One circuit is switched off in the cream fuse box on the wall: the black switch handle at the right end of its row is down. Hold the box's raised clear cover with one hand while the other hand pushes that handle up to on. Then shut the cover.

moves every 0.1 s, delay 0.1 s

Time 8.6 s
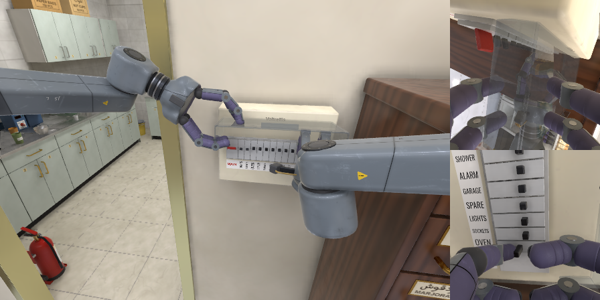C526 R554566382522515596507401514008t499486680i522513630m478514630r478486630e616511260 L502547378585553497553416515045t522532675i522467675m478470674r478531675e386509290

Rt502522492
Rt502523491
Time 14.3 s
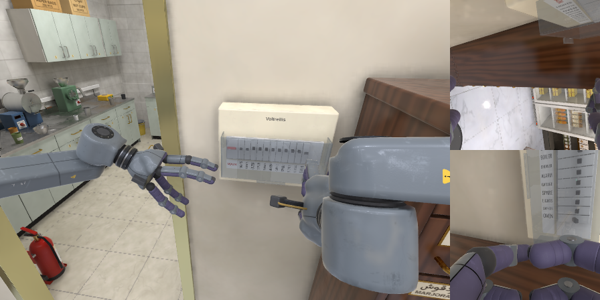C526 R547575346519548586514412546000t500500676i522513630m478514630r478486630e624510244 L478589371585553499551418475151t522588676i522413676m478412676r478588676e365540281

hold
hold
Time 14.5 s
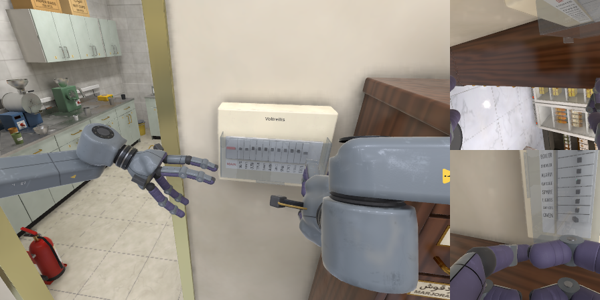C526 R547575346519548586514412546000t500500676i522513630m478514630r478486630e624510244 L478589371585553499552418475151t522588676i522413676m478412676r478588676e365540282

L499499500
hold
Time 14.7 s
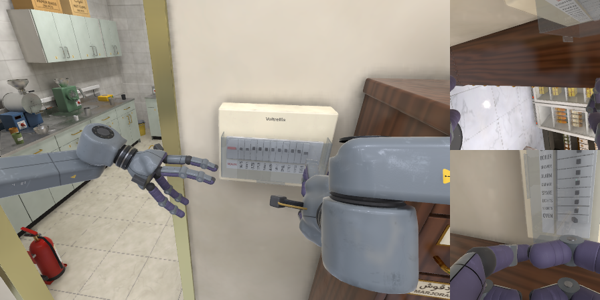C526 R547575346519548586514412546000t500500676i522513630m478514630r478486630e624510245 L478589371585553499551418475151t522588676i522413676m478412676r478588676e365540282

L500499500
hold
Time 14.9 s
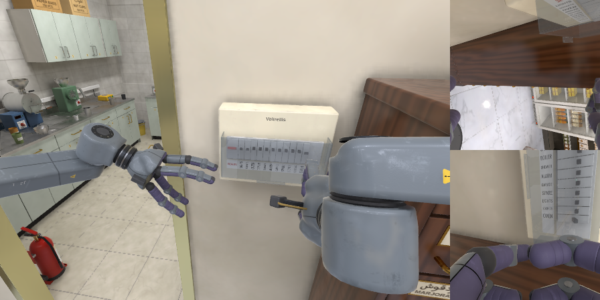C526 R547575346519548586514412546000t500500676i522513630m478514630r478486630e624510244 L478588370585553499551418475151t522588676i522413676m478412676r478588676e365541281

hold
hold
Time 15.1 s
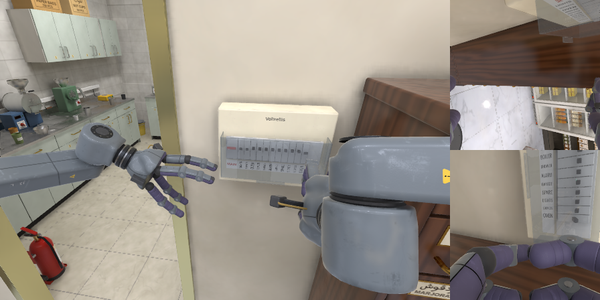C526 R547575346519548586514412546000t500500676i522513630m478514630r478486630e624510244 L478588370585553499551418475151t522588676i522413676m478412676r478588676e364541281

L500500500
hold
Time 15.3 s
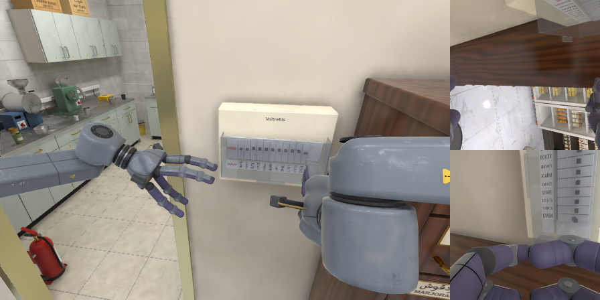C526 R547575346519548586514412546000t500500676i522513630m478514630r478486630e624510245 L478588370585553499551418475151t522588676i522413676m478412676r478588676e365541282

hold
hold
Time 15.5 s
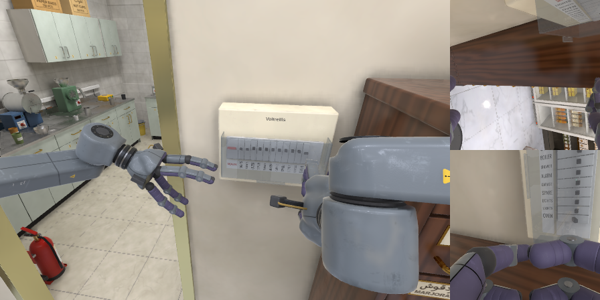C526 R547575346519548586514412546000t500500676i522513630m478514630r478486630e624510244 L478588370585553499551418475151t522588676i522413676m478412676r478588676e365541282

hold
hold
hold
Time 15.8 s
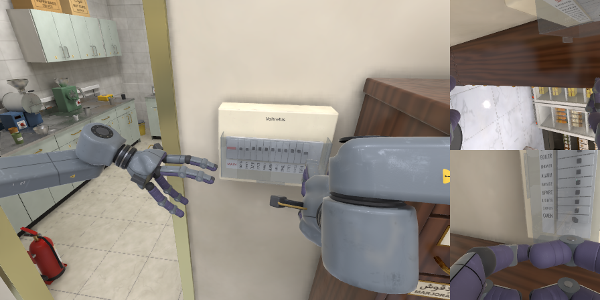C526 R547575346519548586514412546000t500500676i522513630m478514630r478486630e624510244 L478588370585553499551418475151t522588676i522413676m478412676r478588676e365541282

hold
hold
